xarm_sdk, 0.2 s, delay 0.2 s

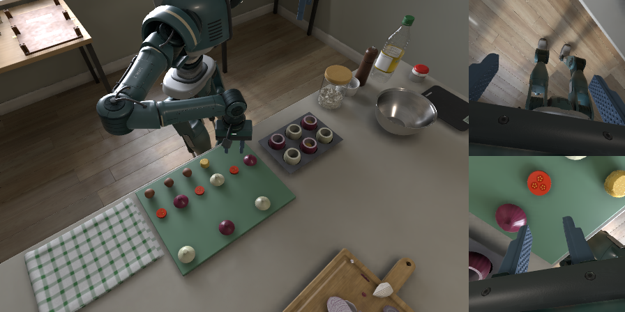R 323 -355 990, 0 0 -100, -92 -39 0, 39. L 380 163 1230, 0 0 -100, 0 -100 0, 110. Base. Camera 556 -894 1748, -23 54 -81, 92 39 0
right.set_servo_cartesian([323.0, -355.3, 989.5, 179.9, 0.2, -67.2])
right.set_gripper_position(299)
left.set_servo_cartesian([380.3, 163.0, 1230.3, 180.0, 0.1, 0.0])
left.set_gripper_position(850)
base.move(0.0, 0.0, 0.0)

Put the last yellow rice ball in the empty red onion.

right.set_servo_cartesian([251.2, -403.2, 978.9, 180.2, 0.6, -64.0])
left.set_servo_cartesian([380.5, 163.1, 1230.2, 180.0, 0.0, 0.0])
base.move(0.1, 0.2, 0.0)
